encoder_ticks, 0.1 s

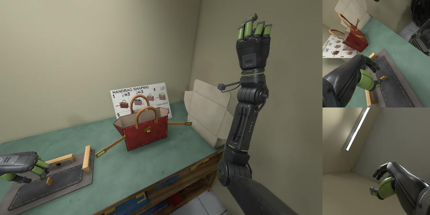R joints 51 13 16 103 -58 20 15, 513 -350 1412, 54 -41 73, -24 76 60, 30, tips 15 24 124, 24 69 125, 6 70 125, -10 40 66, -21 39 59. L joints -3 72 19 95 106 -88 -70, 376 452 922, 10 3 -99, -32 95 0, 29, tips 15 -25 125, 24 -69 126, 6 -69 125, -10 -40 66, -21 -39 60. Torso joints 378. Base. Camera 111 -8 1370, 85 -9 -52, -11 -99 0
2626,2192,2225,3223,1389,2277,2214,30,15,24,124,24,69,125,6,70,125,-10,40,66,-21,39,59,2011,2866,2265,3128,3251,1042,1253,29,15,-25,125,24,-69,126,6,-69,125,-10,-40,66,-21,-39,60,378,0,0,2048

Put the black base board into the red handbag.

2575,2168,2203,3262,1439,2208,2315,30,15,25,124,24,70,125,6,70,125,-10,40,66,-21,39,59,2010,2865,2264,3128,3250,1043,1252,29,15,-25,125,24,-69,126,7,-69,125,-10,-40,65,-21,-39,60,379,0,0,2048
